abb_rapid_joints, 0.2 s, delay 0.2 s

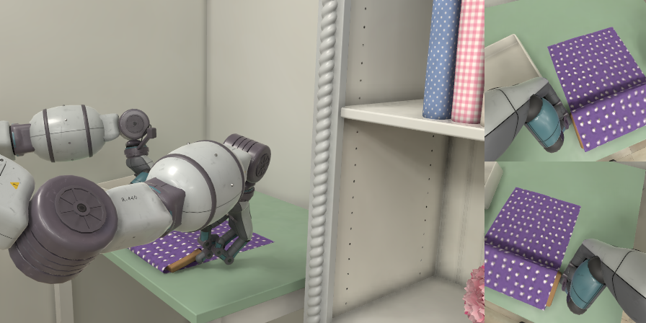R joints 72 19 -42 60 57 -91 33, 807 -111 28, -61 30 -74, 78 2 -63, 0, tips 29 54 100, 26 59 153, 9 54 93. L joints 71 25 -41 61 60 -91 32, 804 190 29, -59 -32 -74, -78 -2 63, 0, tips 30 -55 100, 27 -51 150, 8 -54 93. Torso joints 507. Base. Camera 199 -1045 496, 59 78 -22, 80 -60 2
T_ROB_R: MoveAbsJ [72.0,19.1,-42.1,59.7,56.8,-91.4,33.3], vmax, fine, tool0;
T_ROB_R: g_MoveTo 0.0;
T_ROB_R: Set_thumb [29.4,54.3,99.9];
T_ROB_R: Set_index [26.0,58.8,153.3];
T_ROB_R: Set_middle [8.7,54.2,93.2];
T_ROB_L: MoveAbsJ [71.0,25.3,-41.1,61.3,59.6,-91.1,31.6], vmax, fine, tool0;
T_ROB_L: g_MoveTo 0.0;
T_ROB_L: Set_thumb [29.5,-54.7,99.7];
T_ROB_L: Set_index [27.4,-51.2,149.5];
T_ROB_L: Set_middle [8.2,-54.4,92.9];
Set_torso [506.9];
Set_base [0.0,0.0,0.0];

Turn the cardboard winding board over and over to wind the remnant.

T_ROB_R: MoveAbsJ [68.1,21.4,-40.1,66.9,53.2,-86.4,34.2], vmax, fine, tool0;
T_ROB_R: Set_thumb [29.3,54.5,99.9];
T_ROB_R: Set_index [25.9,58.3,153.5];
T_ROB_R: Set_middle [8.4,54.7,93.8];
T_ROB_L: MoveAbsJ [67.1,27.3,-38.9,67.8,56.4,-86.0,32.4], vmax, fine, tool0;
T_ROB_L: Set_thumb [29.7,-55.1,99.9];
T_ROB_L: Set_index [27.4,-49.3,148.7];
T_ROB_L: Set_middle [8.5,-54.4,93.2];
Set_base [0.1,-0.1,0.0];
